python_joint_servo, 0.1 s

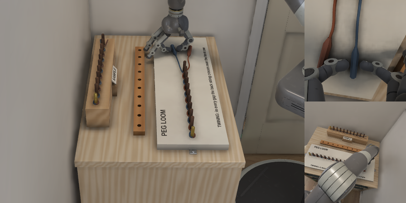R joints -6 41 5 88 -20 60 -57, 667 96 833, 0 0 -100, 61 79 0, 22, tips 0 -26 158, 30 113 166, 0 20 160, -30 113 166. Torso joints 668. Base. Camera -327 1425 1862, 50 -60 -62, -76 -65 2
arm.servo_j([-0.100, 0.707, 0.084, 1.536, -0.356, 1.051, -0.991])
arm.gripper.move(0.022)
arm.move_thumb(0.000, -0.026, 0.158)
arm.move_index(0.030, 0.113, 0.166)
arm.move_middle(0.000, 0.020, 0.160)
arm.move_ring(-0.030, 0.113, 0.166)
torso.move(0.668)
base.move(0.000, 0.000, 0.000)

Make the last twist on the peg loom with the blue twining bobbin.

arm.servo_j([-0.101, 0.681, 0.085, 1.532, -0.364, 1.085, -1.002])
arm.gripper.move(0.029)
arm.move_thumb(0.000, -0.028, 0.158)
arm.move_index(0.030, 0.122, 0.159)
arm.move_middle(0.000, 0.025, 0.160)
arm.move_ring(-0.030, 0.122, 0.159)
